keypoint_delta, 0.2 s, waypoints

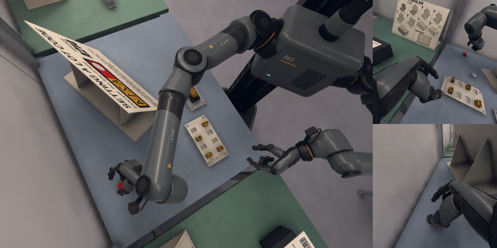R -156 615 -27, -55 73 -40, -49 11 87, 22, tips 17 20 124, 26 73 125, 6 44 75, -13 40 67. L 309 593 67, -63 68 37, 38 -15 91, 17, tips 16 -23 123, 26 -70 125, 6 -44 75, -13 -40 66. Base. Camera 715, 11 95 28, 99 -11 0

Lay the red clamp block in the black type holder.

R501534499498501503502500495t500500500i500500500m500500499r500501500 L500500500502499504498501496t500500500i500500500m500500500r500500500 B500500500
